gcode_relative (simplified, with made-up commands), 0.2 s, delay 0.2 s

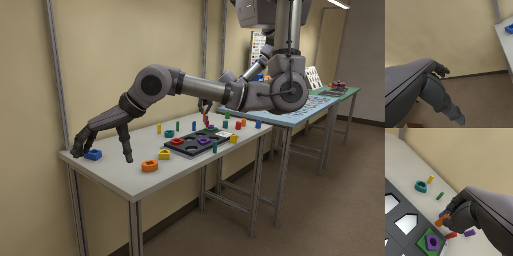R 154 -437 981, 6 -4 -100, 85 -52 7, 5, tips 15 37 124, 21 58 125, 5 56 125, -12 42 56, -28 39 51. L 493 357 1074, 12 3 -99, -98 18 -11, 96, tips 15 12 123, 26 -105 124, 5 -106 125, -16 -106 122, -40 -102 103. Base. Camera 329 972 1340, -7 -95 -31, -100 7 2

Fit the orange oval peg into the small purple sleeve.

T1 G91 G1 X-8.5 Y1.7 Z-5.0 A0.2 B-0.1 C-2.8 S0.0
